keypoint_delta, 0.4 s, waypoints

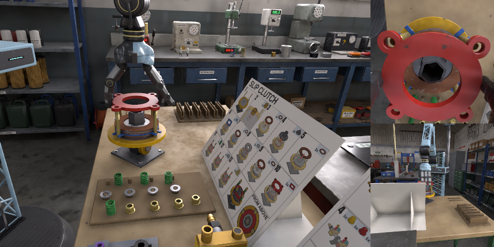R -143 273 772, -1 100 0, 98 1 18, 134, tips 0 -81 177, 30 94 176, 0 77 180, -30 107 171. Base. Camera 1308, 2 41 91, 100 -4 0

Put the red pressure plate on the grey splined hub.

R499520501516501502488499494t500524503i500500500m500462502r500501500 B500500499
